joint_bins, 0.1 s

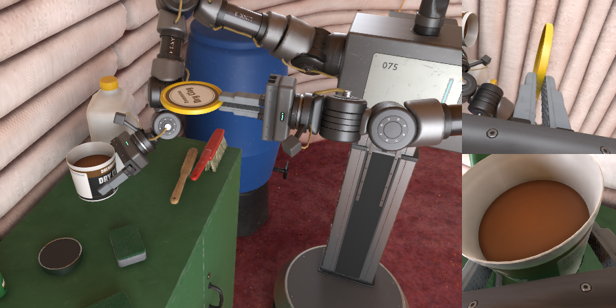R joints -37 121 -11 112 -11 -51 -26, 514 -670 123, 67 -57 -48, -65 -76 -1, 96. L joints 107 -10 -105 75 13 -2 -159, 520 -341 405, 11 -99 0, 0 0 100, 8. Torso joints 763. Camera 1143 -115 768, -77 -26 -59, -34 94 3

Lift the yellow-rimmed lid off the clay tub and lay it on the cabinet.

110 126 137 119 130 125 132 204 128 128 128 128 128 128 128 12 129
